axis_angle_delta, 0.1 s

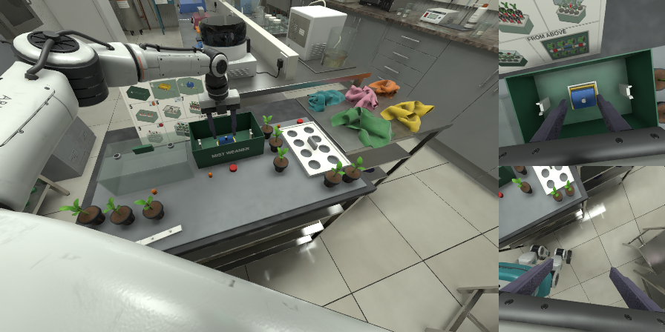R 273 -346 434, 0 0 -100, 0 -100 0, 128. L 610 259 91, 4 2 -100, 51 -86 0, 67. Base. Head 16 52. Camera 143 21 529, 60 17 -78, 28 -96 0

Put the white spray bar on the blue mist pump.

right position: 0.0 0.0 0.0
left position: -0.8 1.3 2.6; rotation: 0.30 -0.61 -0.73 8.2; gripper: 6.2
base: 0.0 0.0 0.0
head: -0.2 -0.1
